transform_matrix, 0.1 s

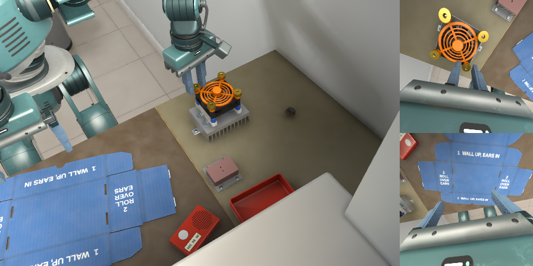R 417 13 988, 0 0 -100, 0 -100 0, 110. L 336 373 898, 1 0 -100, 21 -98 1, 26. Base. Camera 872 147 1459, -57 23 -79, 49 86 -10
right matrix: 1.000 -0.001 0.000 0.417 -0.001 -1.000 0.000 0.013 0.000 0.000 -1.000 0.988; gripper: 0.110
left matrix: 0.978 0.211 0.009 0.336 0.211 -0.978 -0.003 0.373 0.008 0.005 -1.000 0.898; gripper: 0.026
base: 0.000 0.000 0.000

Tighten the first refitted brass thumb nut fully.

left matrix: 0.781 0.625 0.010 0.336 0.625 -0.781 0.001 0.373 0.008 0.005 -1.000 0.898
